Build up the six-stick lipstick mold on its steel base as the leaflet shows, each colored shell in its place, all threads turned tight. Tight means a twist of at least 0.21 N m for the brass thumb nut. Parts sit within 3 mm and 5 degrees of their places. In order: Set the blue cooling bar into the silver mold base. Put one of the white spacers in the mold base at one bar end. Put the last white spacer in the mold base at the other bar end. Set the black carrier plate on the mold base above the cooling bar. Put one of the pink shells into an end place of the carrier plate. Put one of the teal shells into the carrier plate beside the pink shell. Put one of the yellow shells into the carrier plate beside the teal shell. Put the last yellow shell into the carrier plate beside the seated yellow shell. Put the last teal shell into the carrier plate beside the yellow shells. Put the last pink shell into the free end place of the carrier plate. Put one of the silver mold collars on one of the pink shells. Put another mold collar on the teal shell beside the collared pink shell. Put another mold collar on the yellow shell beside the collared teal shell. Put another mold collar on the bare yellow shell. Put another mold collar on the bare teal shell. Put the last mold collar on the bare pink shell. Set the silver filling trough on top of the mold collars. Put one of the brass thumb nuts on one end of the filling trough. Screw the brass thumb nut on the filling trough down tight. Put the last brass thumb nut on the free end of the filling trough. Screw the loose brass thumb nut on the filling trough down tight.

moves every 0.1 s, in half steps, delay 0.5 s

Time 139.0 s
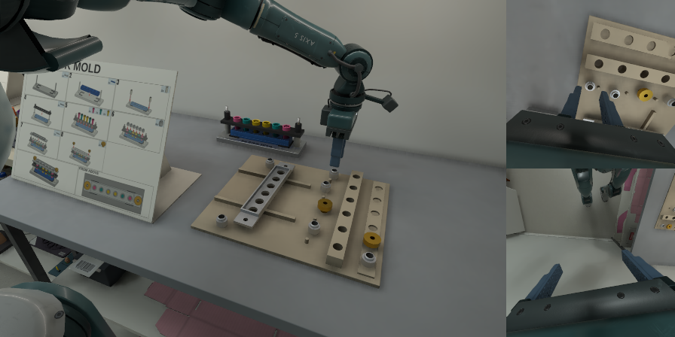C532 R511487221500600500509500600110e478449156 L545594400500600499458499409034e477506395

L500534500
L500530500
L500522500
hold
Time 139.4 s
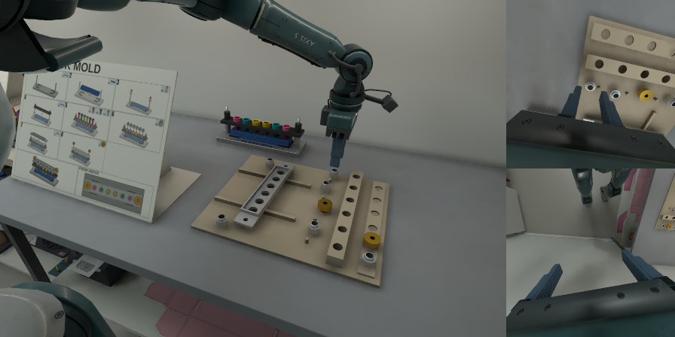C532 R511487221500600500509500600110e478449156 L545596400500600499458499409034e478508395

hold
hold
L500500500500500500476
hold
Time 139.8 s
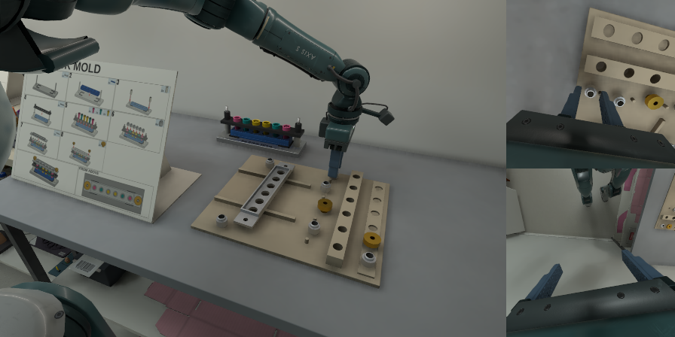C532 R511487221500600500509500600110e478449156 L545602400500600499458499409034e480510394

hold
hold
hold
hold
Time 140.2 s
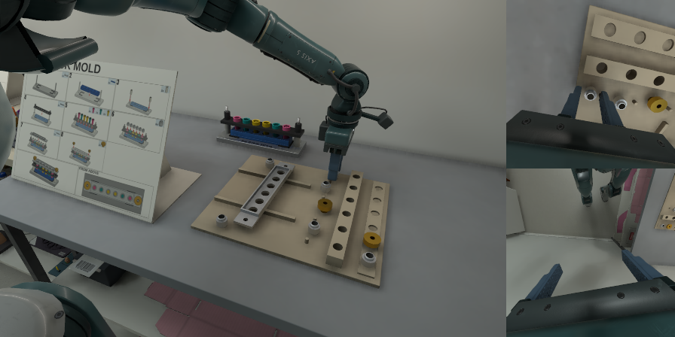C532 R511487221500600500509500600110e478449156 L545603400500600499458499409034e480511393

hold
hold
L500498500
L500488500
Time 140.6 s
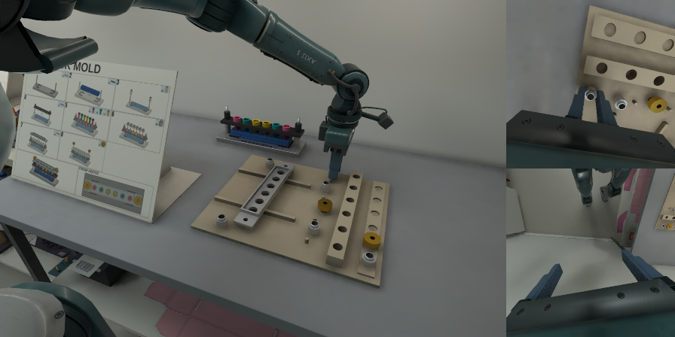C532 R511487221500600500509500600110e478449156 L545603400500600499458499409020e480511393

L497474504
L475466518
L450466533
L427470550
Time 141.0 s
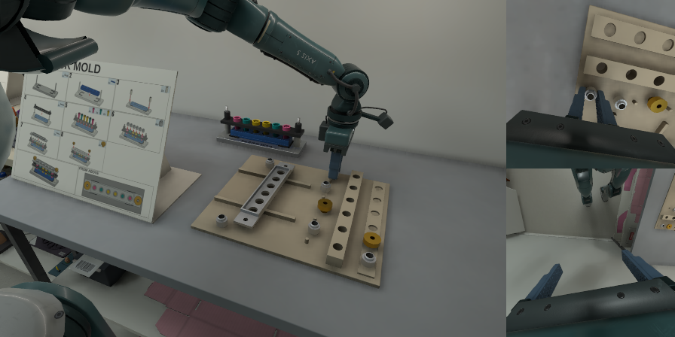C532 R511487221500600500509500600110e478449156 L545603400500600499458499409020e480511393

L414474556
L407478563
L409480564
L412480569
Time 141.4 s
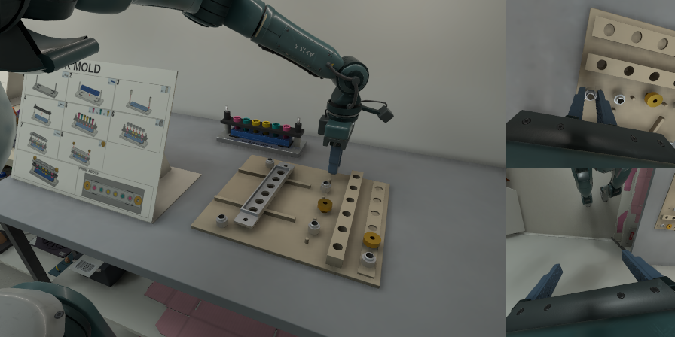C532 R512487221500600500509500600110e478449156 L544599401500600499458499409020e478508395

L416480572
L417482578
L420482580e468482499
L425482585
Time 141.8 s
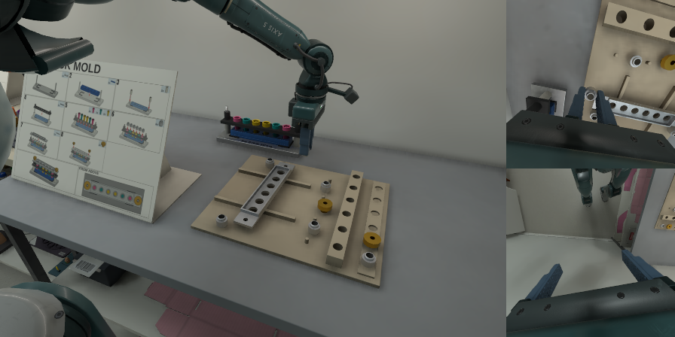C532 R511487221500600500509500600110e478449156 L527593413500600499458500409020e465498399

L432482581
L438484576
L445486567
L456494555
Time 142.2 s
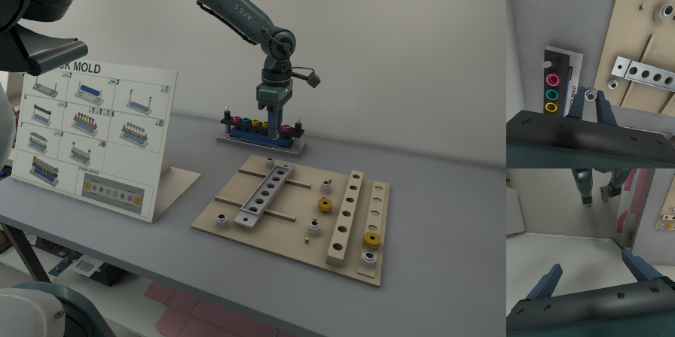C532 R511487221500600500509500600110e478449156 L510589428500600499458499409020e456490399

L464500544
L476504531
L486506521
L494506510
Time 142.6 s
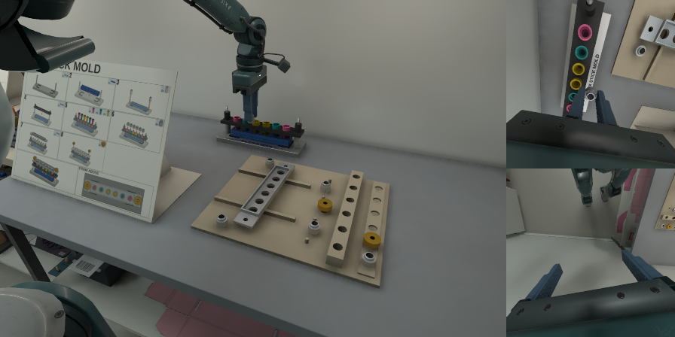C532 R511487221500600500509500600110e478449156 L495586445500600499459499409020e453489399

hold
hold
hold
hold
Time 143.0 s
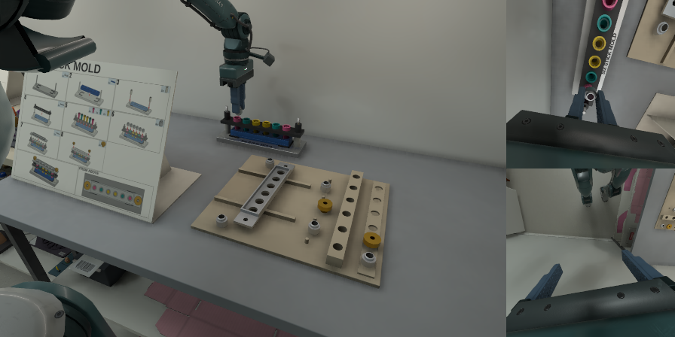C532 R511487221500600500509500600110e478449156 L487585455500600499458499409020e455492399

L500502500
L501506497
L501508497
L502510499
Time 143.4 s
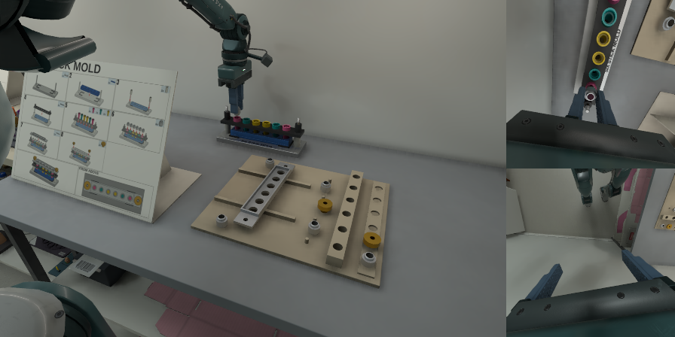C532 R511487221500600500509500600110e478449156 L487586456500600499458499409020e456493399

L501512502
L498512501
L498510501
hold
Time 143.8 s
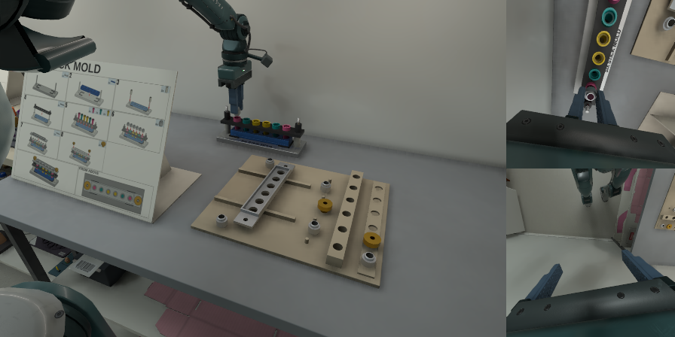C532 R511487221500600500509500600110e478449156 L487587456500600499458499409020e456493399

hold
hold
L500500500500500500510
hold
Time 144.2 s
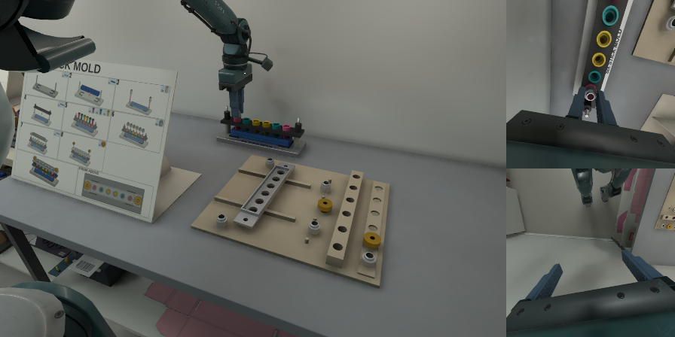C532 R511487221500600500509500600110e478449156 L487589456500600499458499409020e457494399

hold
hold
L500492500
L500478500
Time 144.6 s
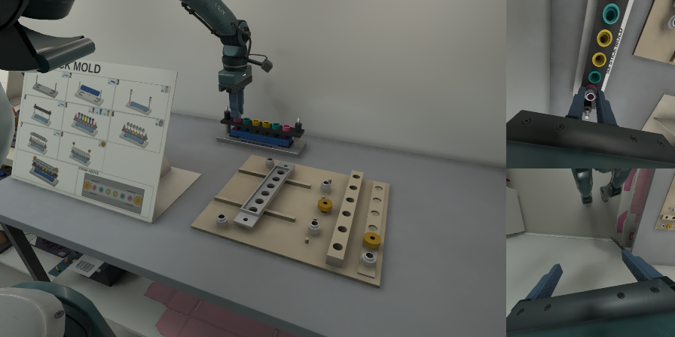C532 R511487221500600500509500600110e478449156 L487589456500600499458500409020e458495399

L509470486
L526472464
L544486443
L558500429
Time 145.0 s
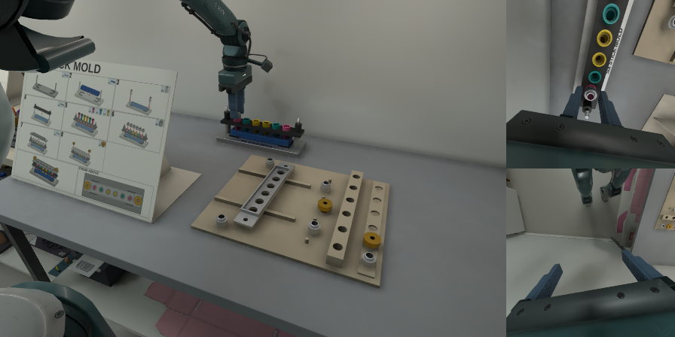C532 R511487221500600500509500600110e478449156 L487589456500600499458500409030e458495399

L563512422
L564514416
L563514417
L563514417
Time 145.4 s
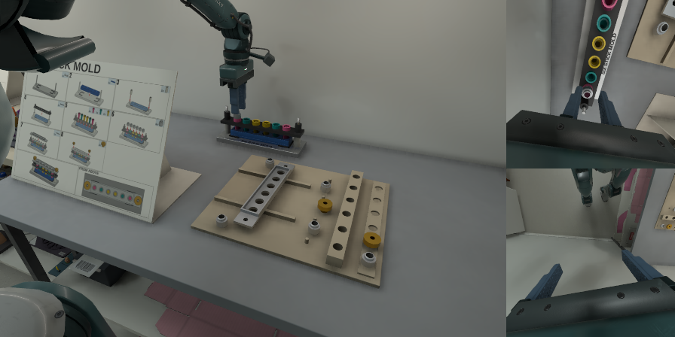C532 R511487221500600500509500600110e478449156 L490584451500600500458500409030e452489399

L564516419
L564514419
L563514417
L561514418
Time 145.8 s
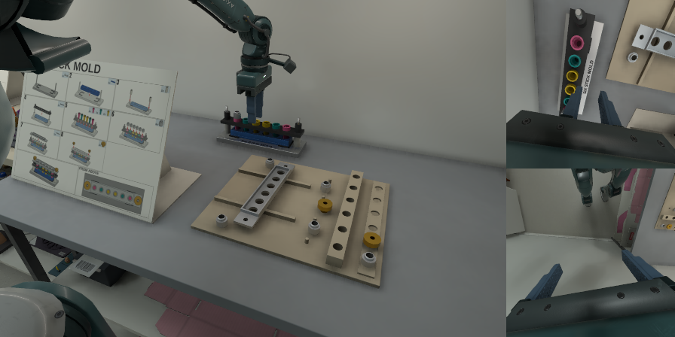C532 R511487221500600500509500600110e478449156 L503586435500600500458500409030e453487399

L561516418
L563514422
L558512429
L550510435
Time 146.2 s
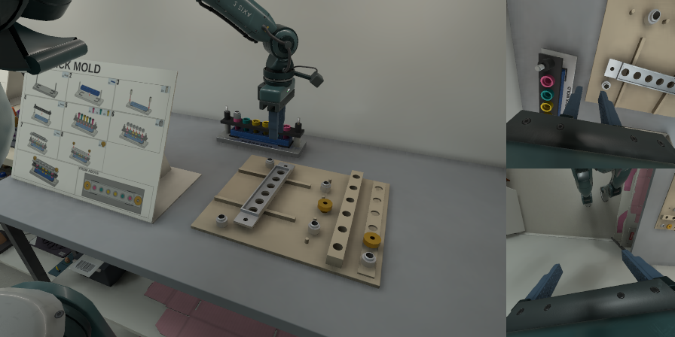C532 R511487221500600500509500600110e478449156 L516589418500600500458500409030e457491399

L540510447
L533508455
L525506466
L519504476
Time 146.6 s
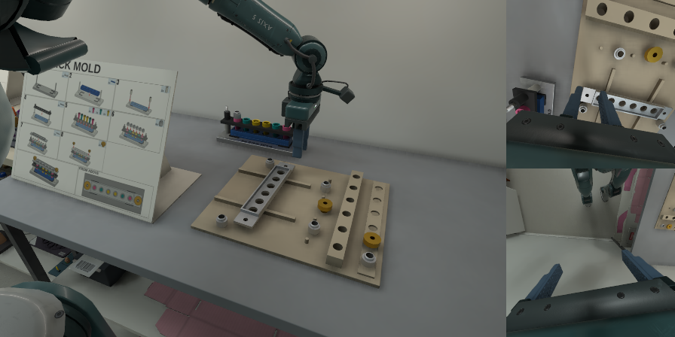C532 R511487221500600500509500600110e478449156 L528592401500600499458499409030e465498399

L511502487
hold
hold
L500500500
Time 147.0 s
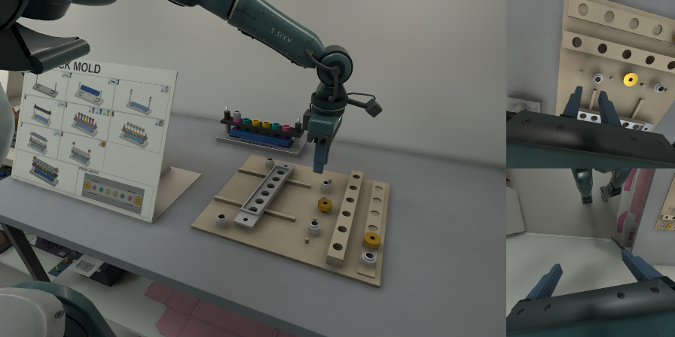C532 R511487221500600500509500600110e478449156 L536593390500600499458499409030e470503397

hold
hold
L500514500
L500530500
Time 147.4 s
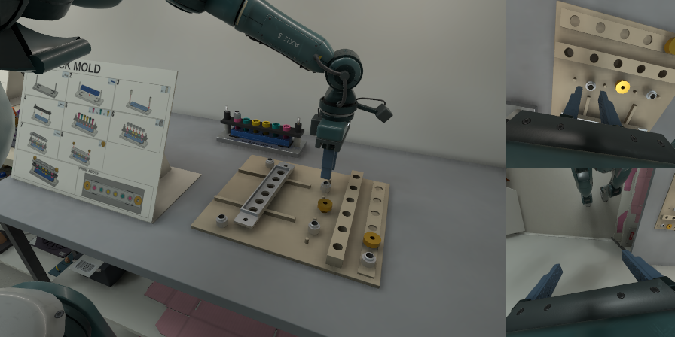C532 R511487221500600500509500600110e478449156 L538594387500600499458499409030e471504397

L499542498
L499542498
L500532500
L500522500
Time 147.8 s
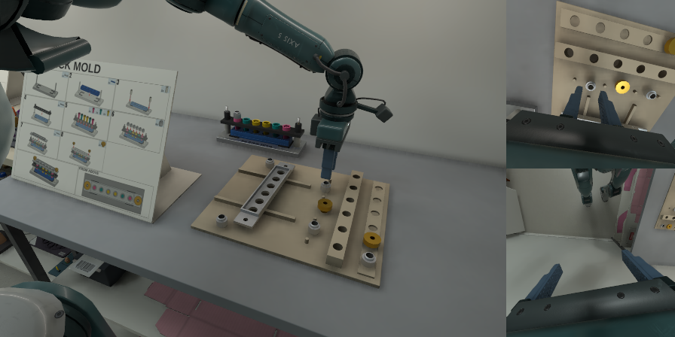C532 R511487221500600500509500600110e478449156 L538594387500600499458499409030e472504397

L499512503
hold
hold
hold
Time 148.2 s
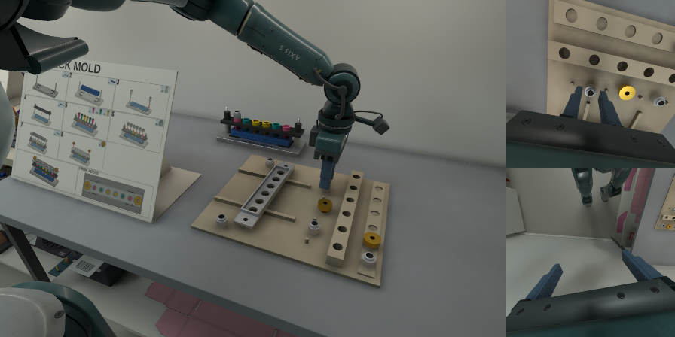C532 R511487221500600500509500600110e478449156 L538601387500600499458499409030e474507396

L502500499500500500479
hold
hold
hold
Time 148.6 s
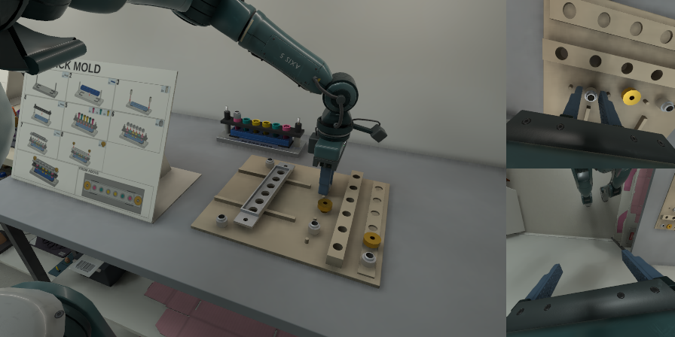C532 R511487221500600500509500600110e478449156 L538604387500600499458499409030e474508396

hold
hold
hold
hold
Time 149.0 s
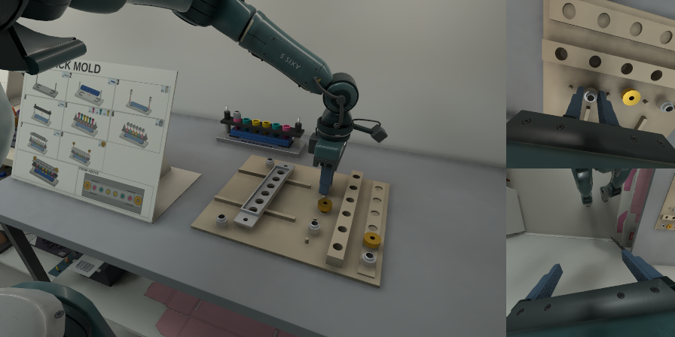C532 R511487221500600500509500600110e478449156 L538604387500600499458499409021e475509396

L500492500
L500480500
L488470511
L468466530
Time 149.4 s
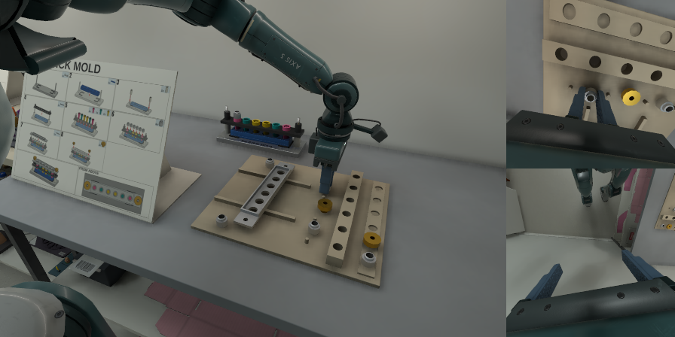C532 R511487221500600500509500600110e478449156 L538604387500600499458499409020e475509396

L448468552
L434472569
L426476575
L425478580e447454507
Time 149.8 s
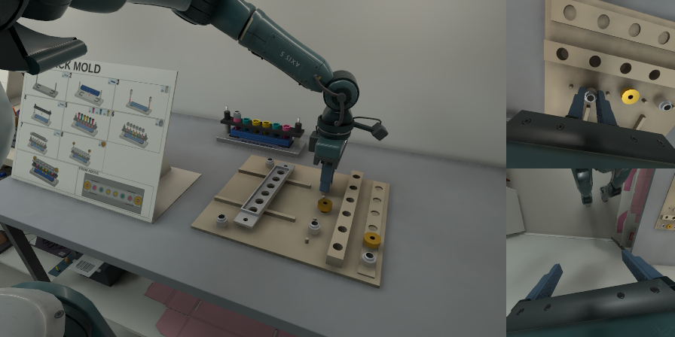C532 R511487221500600500509500600110e478449156 L538603387500600499458499409020e474508396

L427480584
L430482586
L436482588
L439482591
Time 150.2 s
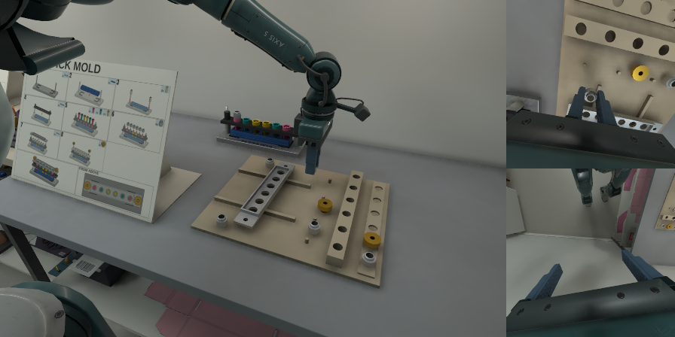C532 R511487221500600500509500600110e478449156 L527595399500600499458499409020e463496399

L443480593
L449482592
L455482590
L460486582
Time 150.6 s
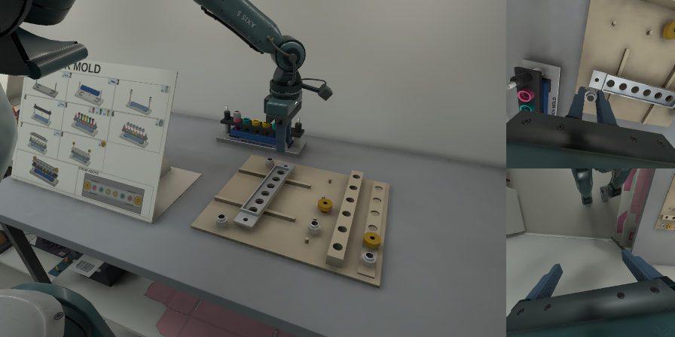C532 R511487221500600500509500600110e478450156 L514592414500600499458499409020e456490399

L467490570
L473496555
L479502541
L487506527
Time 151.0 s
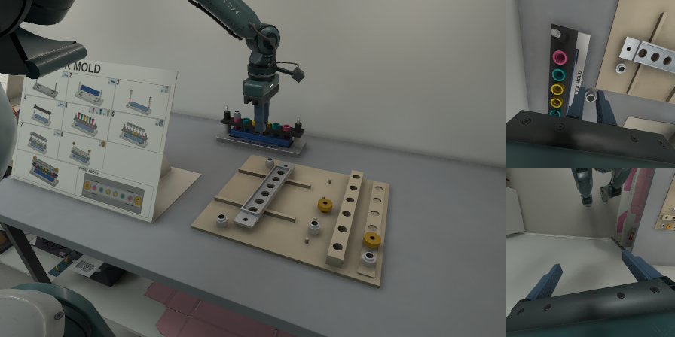C532 R511487221500600500509500600110e478450156 L502588434500600499459499409020e453488399

L494506514
L497504506
hold
hold
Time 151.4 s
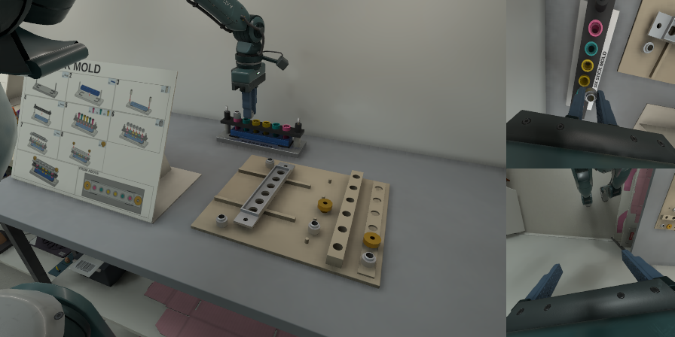C532 R511487221500600500509500600110e478450156 L495586449500600499458499409020e455491399

hold
hold
L500502500
L500504500
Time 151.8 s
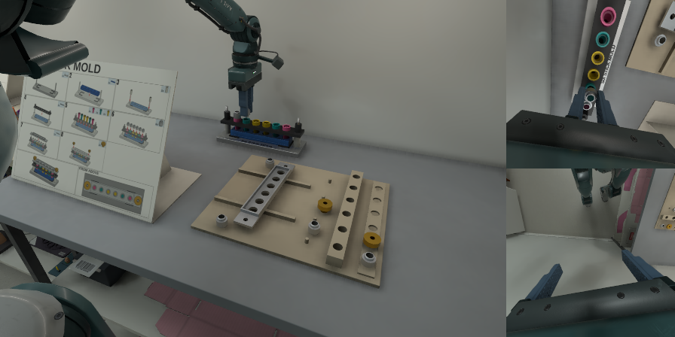C532 R511487221500600500509500600110e478450156 L494587453500600499458499409020e457493399

L502508499
L502512499
L500512500
L500512500
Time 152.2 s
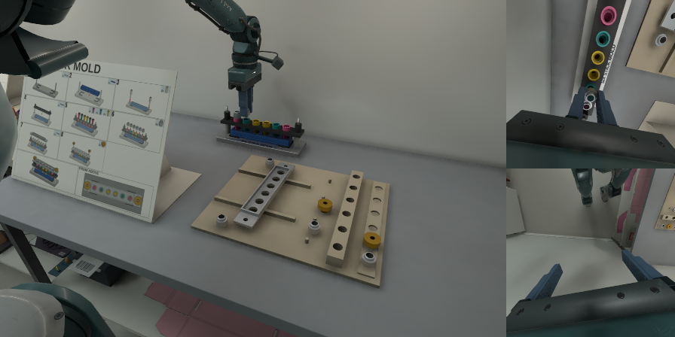C532 R511487221500600500509500600110e478450156 L494587453500600499458499409020e457493399

L500510500
hold
L500502500
hold
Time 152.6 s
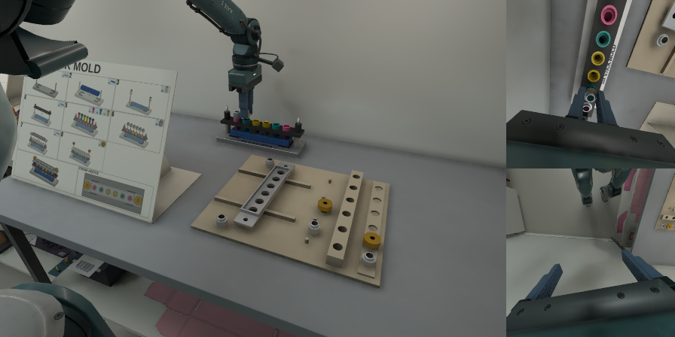C532 R511487221500600500509500600110e478450156 L494588453500600499458499409020e458494399

hold
L500500500500500500513
hold
hold
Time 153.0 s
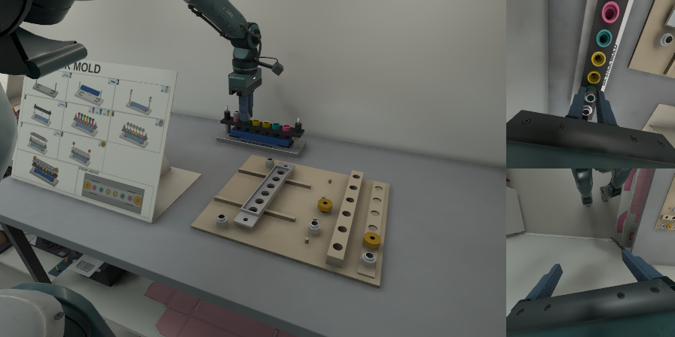C532 R511487221500600500509500600110e478450156 L494590453500600499458499409020e459495399

hold
L500490500
L500470500
L498462483
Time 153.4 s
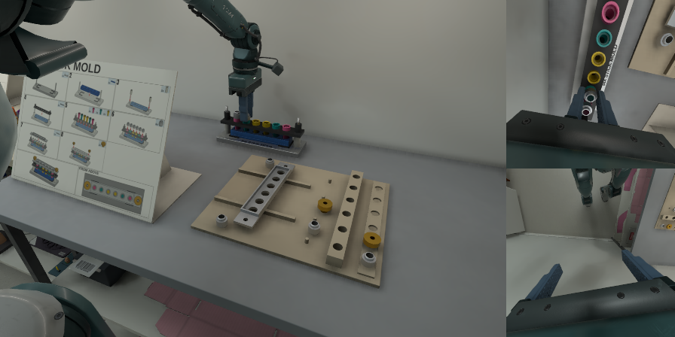C532 R511487221500600500509500600110e478450156 L494590453500600499458499409026e459495399

L495470448e451450497
L493486418e442446492
L490500399e447448490
L489510393e462454488
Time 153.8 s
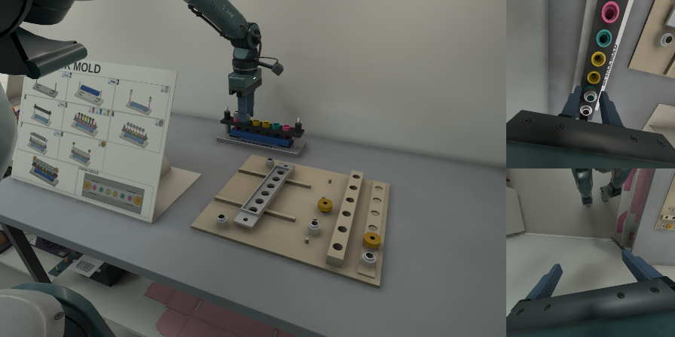C532 R511487221500600500509500600110e478450156 L494590453500600499458499409033e459495399

L489514388e474460489
L489514388
L490514390
L489516388
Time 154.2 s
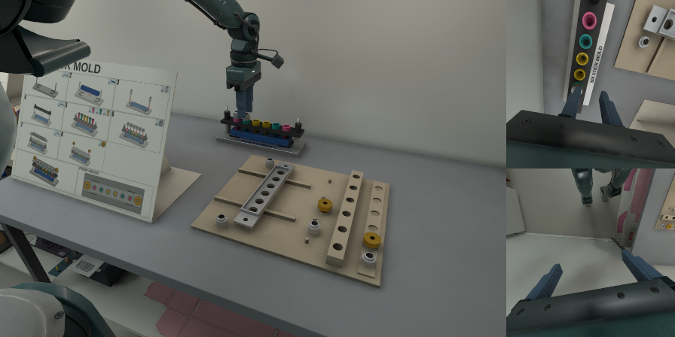C532 R511487221500600500509500600110e478450156 L493584443500600500458500409033e450486399

L489514388
L489514388e505486497
L488514391e509496500
L490514390e513506502
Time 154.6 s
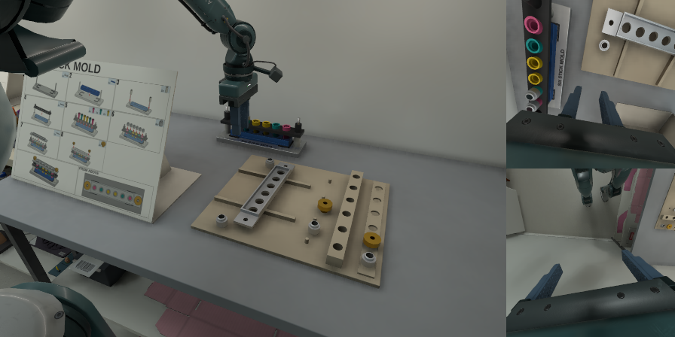C532 R511487221500600500509500600110e478450156 L490586421500600500458500409033e444477396

L489514393e510516506
L491512401500498500500
L491512410
L491510423
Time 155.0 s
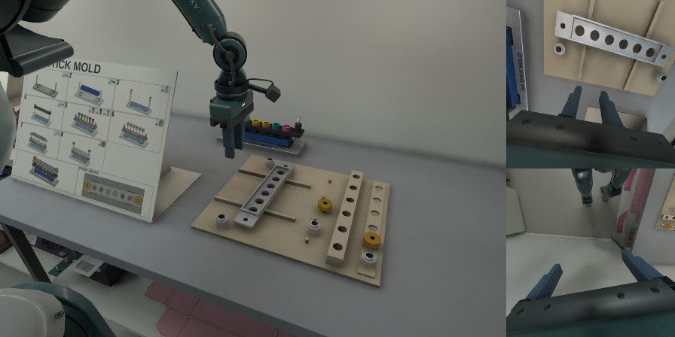C532 R511487221500600500509500600110e478449156 L487589395500600500458500409033e445471395

L495508439
L496506454
L496506466
L496504480
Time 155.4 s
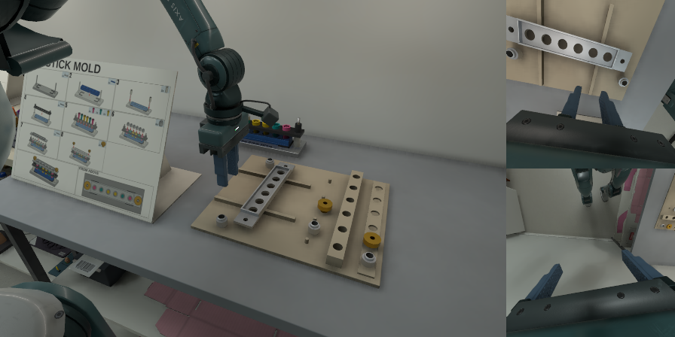C532 R511487221500600500509500600110e478449156 L484591376500600500459499409033e446474396

hold
hold
hold
hold
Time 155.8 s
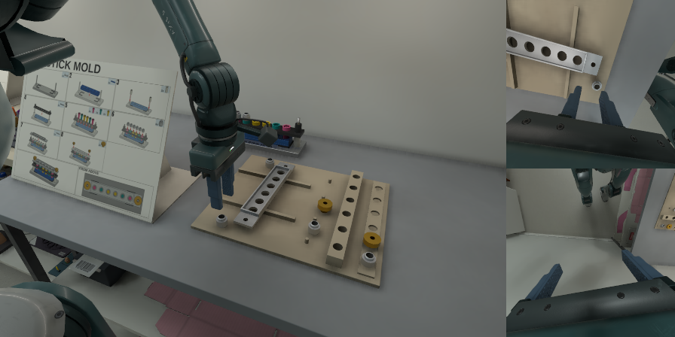C532 R511487221500600500509500600110e478449156 L482593362500600500459500409033e450481398

hold
L500514500
L499530503
L499540503
